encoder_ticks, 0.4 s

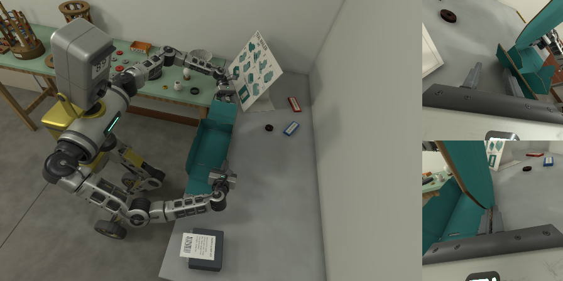R joints 55 6 -37 53 -76 70 -76, 561 68 55, -3 97 -25, 100 3 1, 2. L joints 89 78 -106 70 -15 59 -71, 515 413 68, 52 -74 -43, -66 -67 34, 45. Torso joints 266. Base. Camera 572 -483 907, -10 61 -79, 97 24 7
2671,2120,1627,2654,1187,2848,1183,2,3066,2930,842,2850,1876,2716,1238,45,266,0,0,2048

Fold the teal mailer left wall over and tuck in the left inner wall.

2672,2120,1623,2655,1184,2848,1182,0,3175,2968,811,3023,1707,2609,1767,45,266,0,0,2048
